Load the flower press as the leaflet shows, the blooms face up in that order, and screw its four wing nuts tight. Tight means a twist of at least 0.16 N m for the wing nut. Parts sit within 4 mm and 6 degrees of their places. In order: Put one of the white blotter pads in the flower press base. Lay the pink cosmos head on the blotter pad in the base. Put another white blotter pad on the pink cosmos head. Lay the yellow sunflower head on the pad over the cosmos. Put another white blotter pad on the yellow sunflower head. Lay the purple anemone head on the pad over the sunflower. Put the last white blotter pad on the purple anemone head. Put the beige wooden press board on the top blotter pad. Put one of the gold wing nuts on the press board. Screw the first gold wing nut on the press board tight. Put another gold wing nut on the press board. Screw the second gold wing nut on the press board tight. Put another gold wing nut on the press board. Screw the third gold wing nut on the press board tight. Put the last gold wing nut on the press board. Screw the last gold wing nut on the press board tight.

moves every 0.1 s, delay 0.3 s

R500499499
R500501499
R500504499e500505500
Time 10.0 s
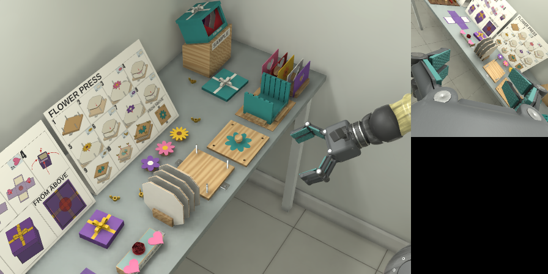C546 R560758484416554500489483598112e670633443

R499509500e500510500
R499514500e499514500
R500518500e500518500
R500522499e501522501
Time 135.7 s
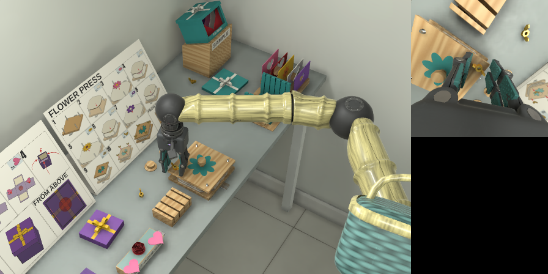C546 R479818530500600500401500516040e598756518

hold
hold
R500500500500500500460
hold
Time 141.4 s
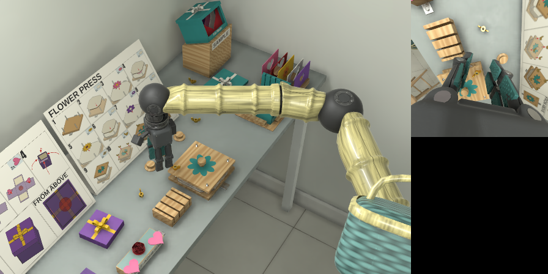C546 R468803523500600500448500585040e588747515

R480506487500449500500
R481512488500452500500
R486524491500465500500
R492534494500480500500
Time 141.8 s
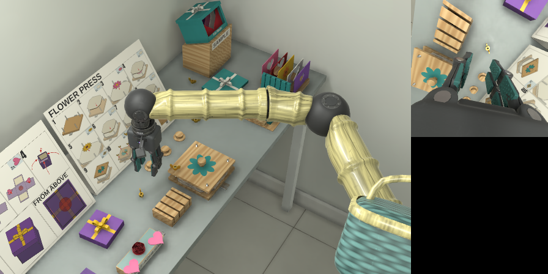C546 R459803517500600500403500524040e579749514

R497531498500491500500
R499520500
R500509500
hold
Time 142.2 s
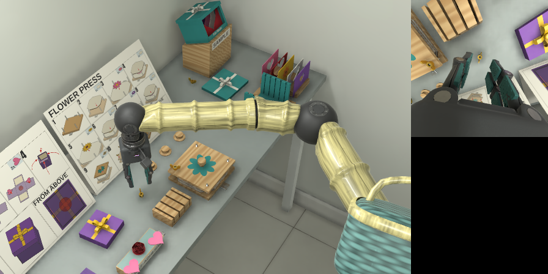C546 R453815514500600500405500470040e573756512

hold
hold
R501508499
R501516499
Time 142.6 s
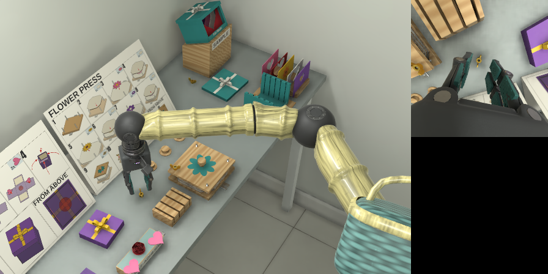C546 R453818514500600500405500470040e573758513

R501519500
R501517500
R500514499
R500510499
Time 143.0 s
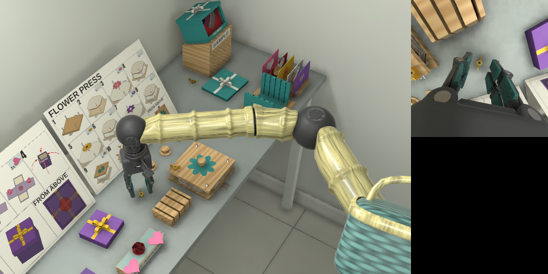C546 R453824514500600500405500470040e573760513

R500505499
hold
R500500500
hold
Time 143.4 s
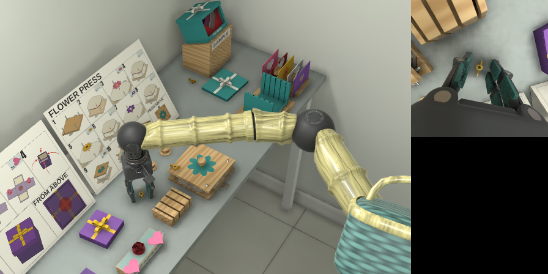C546 R453828513500600500405500470040e573762513

R500500500500501500460
hold
hold
hold
hold
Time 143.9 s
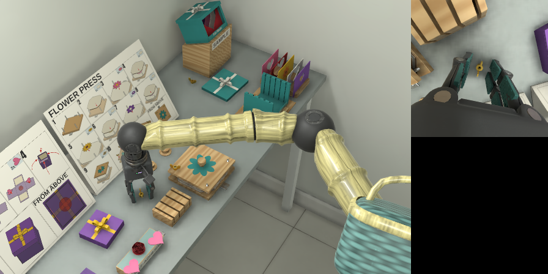C546 R453829513500600500404500470036e573762513

hold
R500498500
R500486500
R500472499
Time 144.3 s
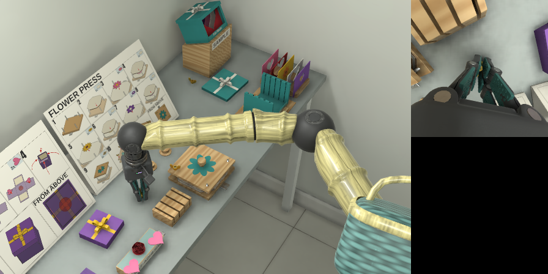C546 R453829513500600500404500471007e573762513

R500457499500499500500
R503451499500497500500
R517455500500489500500
R533467500500479500500
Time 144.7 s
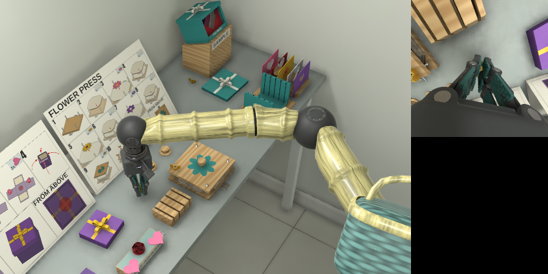C546 R454820513500600500404500470007e574759513

R546482501500471500500e545497511
R552494501499466499500
R554501501499464499500
R555501501499463499500
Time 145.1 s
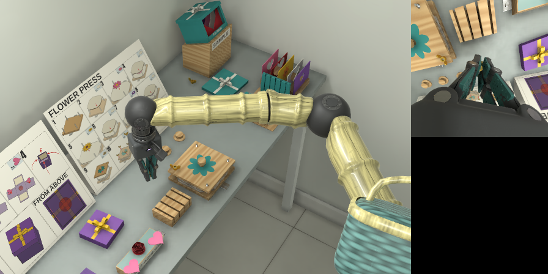C546 R463803513499600501413500450006e581750514

R556501501500464499500
R553503501500465499500e551508502
R542514501499472499500e540513501
R529524501499481499500e527515501
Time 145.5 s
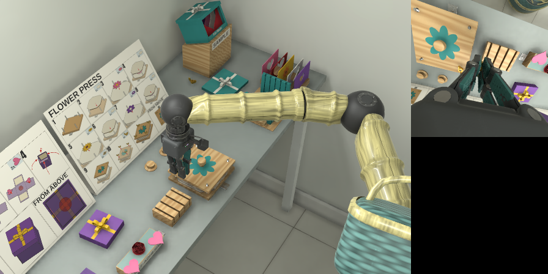C546 R490803514499600501457500410006e610751519

R514525500500490499500e513514501
R504520499e504509500
R500511499e499505500
R499502500
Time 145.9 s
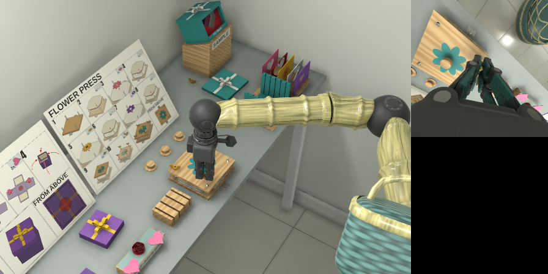C546 R503809515499600500485500401006e622755519

hold
hold
hold
hold
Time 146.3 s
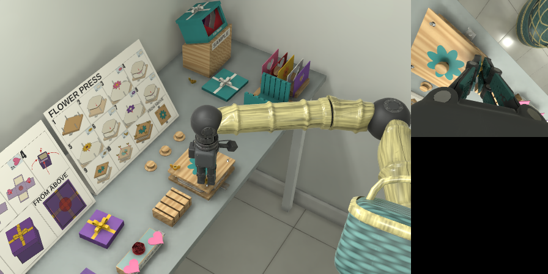C546 R503813515500600501486500401006e623758519

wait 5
R500502499499500499500
R501503499
R501504499
R500503500
R500503500
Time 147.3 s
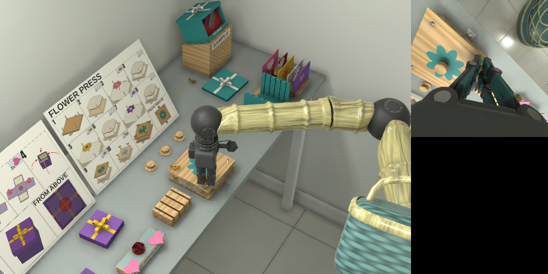C546 R503814514500600500486500401006e623758519

R500503500
R500503499
R500502499
R500503499
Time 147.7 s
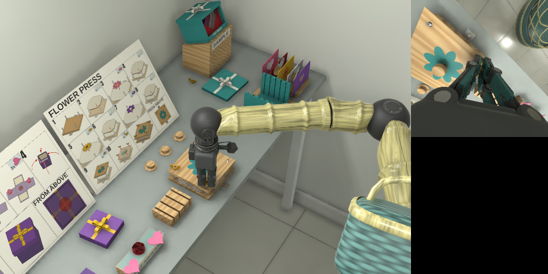C546 R503816514500600500486500401006e623759519

hold
hold
R500503499500506500500
R500503499500514500500
R500503499500529500500
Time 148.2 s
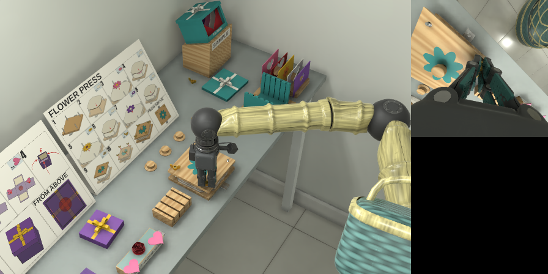C546 R503816514500600500486500401006e623759519

R499503499500543499500e499500500
R500503499500549499500
R500503499500551500500e500500500
R500503499500551500500
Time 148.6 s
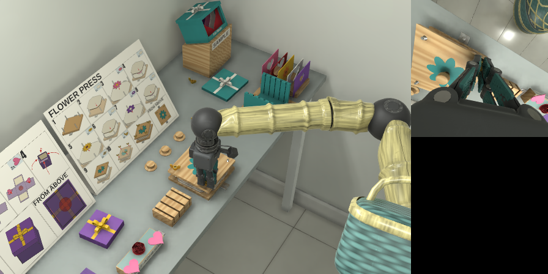C546 R503816514500600500456500410006e623758519

R500503499500551500500e499499500
R500503499500551500500
R500503499500551499500e499500500
R500503499501551499500
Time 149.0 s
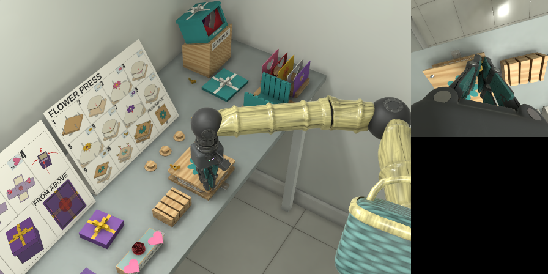C546 R503816514500600500407500464006e623757519

R499503499501551500500
R500503499500551500500e500499500
R500503499500551500500
R500503499500551500500e500500500
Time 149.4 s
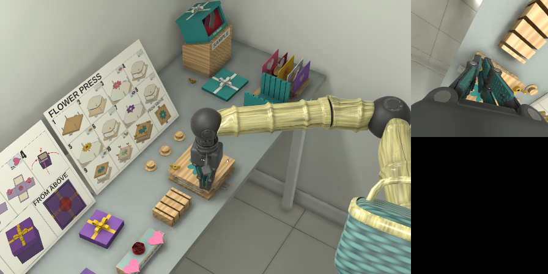C546 R503816514500600500407500538006e623756519

R500503499500551500500
R500503499500552500500
R500503499500552499500e499499500
R500503499500551499500
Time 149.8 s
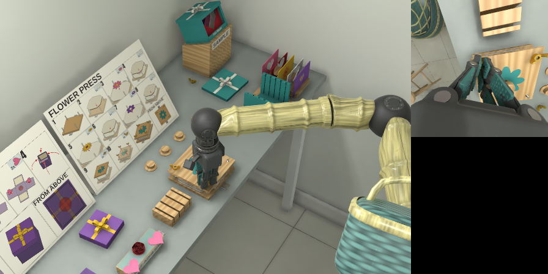C546 R503816514500600500467500594006e623755519

R500503499500551500500
R500503499501551500500e499498500
R500503499500551499500
R500503499500551500500
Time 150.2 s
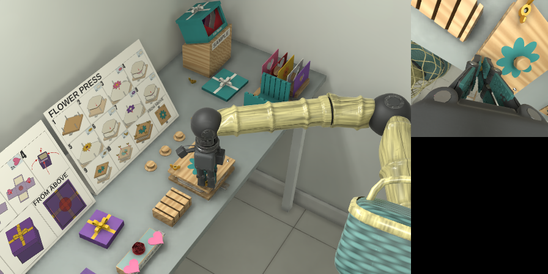C546 R503816514500600500541500591006e623753519

R500503499500551500500e499497499
R500503500500551499500
R500503499500551500500e499499500
R500503499501552500500
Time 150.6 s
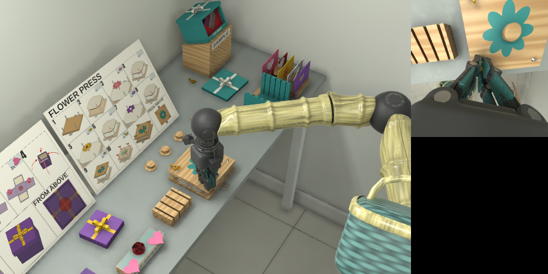C546 R503816514500600500592500538006e623751519

R500503500500552500500e499498500
R500503500500551500500
R500503500500551499500e499499500
R500503500500551499500
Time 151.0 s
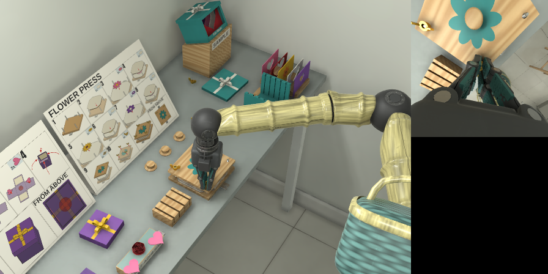C546 R503816514500600500596500473006e623750518

R500503500501546500500
R500503500501528500500
R500503500500511499500
hold
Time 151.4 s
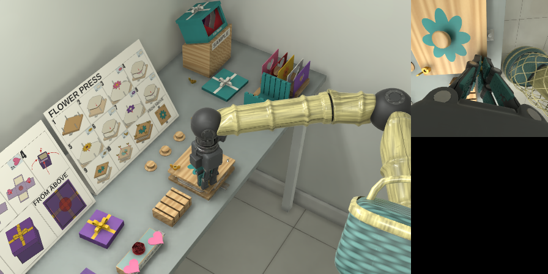C546 R503816514500600500553500415006e623748518

R500503500500500500500
hold
hold
R500500500
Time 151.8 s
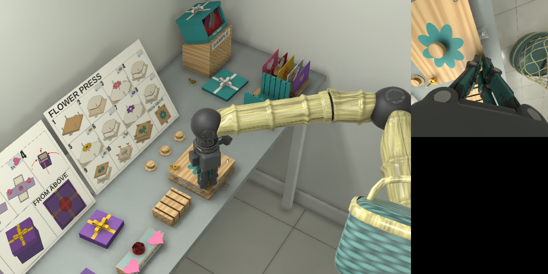C546 R503816514500600500538500407006e623747518

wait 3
R500501500500500500534
R500502500500499499500
hold
R499500499500496500500
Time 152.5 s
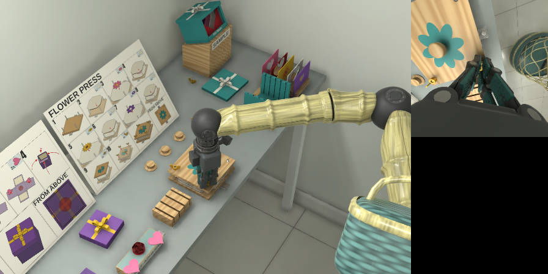C546 R503816514500600500538500407006e623747518

R500499499500478500500
R500499500500459500500
R499500500499451500500e500507501
R500500500499449500500
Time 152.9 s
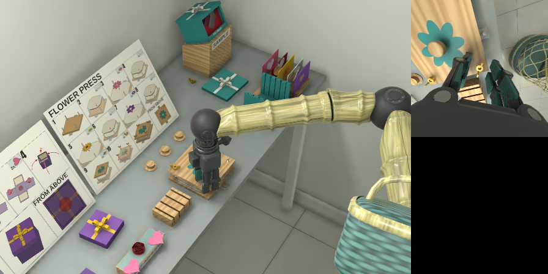C546 R503816514500600500545500410040e623747518

R500500500500449500500
R500499499500449500500e500506501
R499500499500449500500
R500501500500449500500
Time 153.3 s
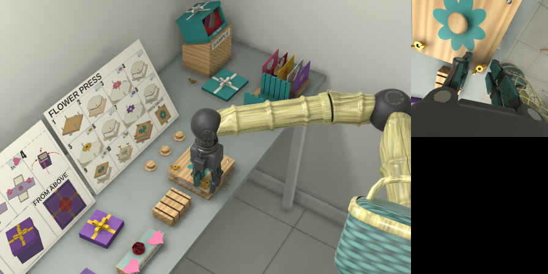C546 R503817515500600500593500463040e623749518

R500500500500448500500e500504500
R500499499499449500500
R500500499499449500500
R499500500500449500500e500505501
